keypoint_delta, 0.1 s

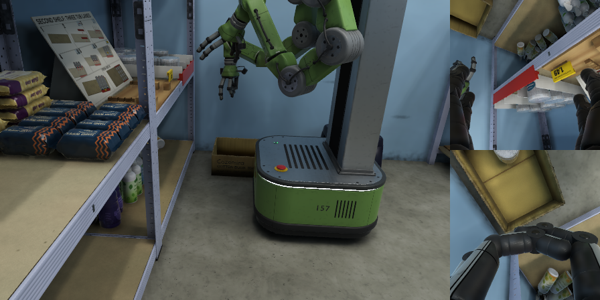R 39 456 1762, 3 99 -14, -49 -11 -87, 0, tips 18 27 96, 18 -3 120, -18 54 147, -18 -54 147. L -19 207 1406, -43 78 46, -83 -13 -55, 126, tips 18 74 147, 18 -74 147, -18 -74 147, -18 74 147. Base. Camera 817, 1 39 92, 100 -3 0

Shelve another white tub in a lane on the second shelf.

R553543481499501506497502507t500501504i500491491m500500500r500499500 L500500500500500500500500500i500500500m500501500r500501500 B500500500
